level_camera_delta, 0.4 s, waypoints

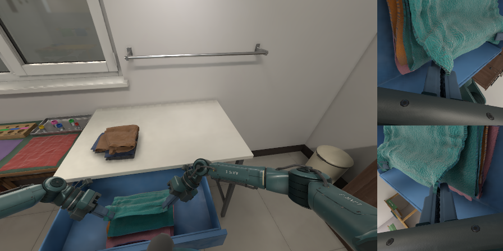R -85 589 274, -67 67 -33, 66 73 16, 3. L -287 591 236, 73 67 -11, 68 -73 6, 3. Base. Camera 1336, 0 60 80, 100 0 0

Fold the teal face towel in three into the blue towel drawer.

R504516488501500499499 L501515487501500501499 B500500500
